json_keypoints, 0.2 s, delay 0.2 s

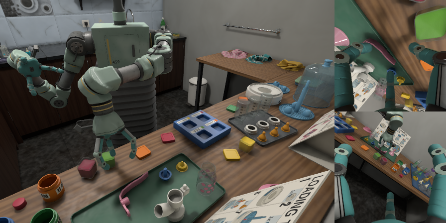R 261 -350 244, 80 60 -7, 60 -80 6, 142, tips 0 -82 147, 71 41 147, -71 41 147. L 646 -63 91, 31 12 -94, -88 -34 -34, 77, tips 0 47 147, 40 -23 147, -40 -23 147. Base. Camera 1102 -11 528, -83 20 -52, 23 97 1
{"right": {"points": [164.9, -421.0, 252.9, 212.3, -284.8, 239.6, 309.5, -414.2, 249.4], "thumb": [0.0, -81.8, 146.7], "index": [70.7, 40.8, 146.7], "middle": [-70.7, 40.8, 146.7]}, "left": {"points": [608.7, -77.8, 203.9, 603.8, -79.5, 74.6, 688.8, -47.0, 107.1], "thumb": [0.0, 46.7, 146.9], "index": [40.0, -22.8, 146.5], "middle": [-40.1, -22.8, 146.5]}, "base": [0.0, 0.0, 0.000]}

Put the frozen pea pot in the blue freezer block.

{"right": {"points": [164.8, -420.7, 253.0, 212.3, -284.6, 239.6, 309.4, -414.0, 249.6]}, "left": {"points": [602.5, -79.6, 214.2, 600.2, -87.1, 85.0, 681.2, -44.7, 117.5], "thumb": [0.0, 47.0, 146.7], "index": [40.4, -22.9, 146.5], "middle": [-40.4, -22.9, 146.5]}, "base": [-0.2, -0.1, -0.001]}
